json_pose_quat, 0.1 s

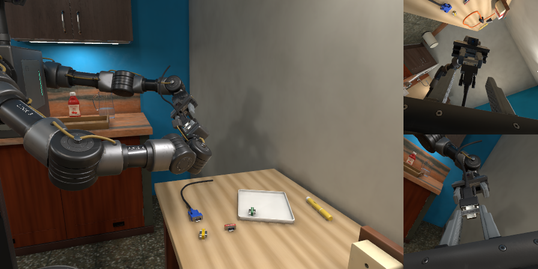R 637 -205 226, 17 97 17, 66 -24 72, 30. L 642 -138 248, -17 -97 -17, 66 -24 72, 55. Camera 407 -1095 440, 29 92 -25, 96 -30 0
{"right": {"position": [0.637, -0.205, 0.226], "rotation": [0.220, -0.289, -0.576, -0.733], "gripper": 0.030}, "left": {"position": [0.642, -0.138, 0.248], "rotation": [0.577, 0.731, 0.220, -0.290], "gripper": 0.055}}

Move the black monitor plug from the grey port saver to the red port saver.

{"right": {"rotation": [0.220, -0.289, -0.575, -0.733], "gripper": 0.000}, "left": {"position": [0.634, -0.161, 0.245], "rotation": [0.577, 0.731, 0.219, -0.290]}}
